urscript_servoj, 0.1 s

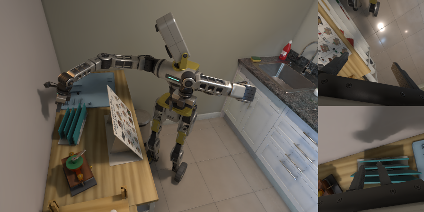R joints 104 45 -106 49 -96 78 52, 608 -486 218, 25 -28 -93, -75 -66 0, 31. L joints 131 45 -101 108 -57 98 -117, 365 171 343, 0 0 -100, 0 100 0, 110. Torso joints 479. Base. Camera 1113 399 1047, -68 -33 -66, -49 87 8
servoj([1.8119, 0.7908, -1.8567, 0.8543, -1.6729, 1.3589, 0.9162]) # right
rq_move(184) # right
servoj([2.2888, 0.7767, -1.7630, 1.8880, -0.9919, 1.7176, -2.0359]) # left
rq_move(0) # left
set_torso([0.479])
set_base([0.000, 0.000, 0.0000])

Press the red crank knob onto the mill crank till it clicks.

set_base([0.000, 0.000, -0.0118])
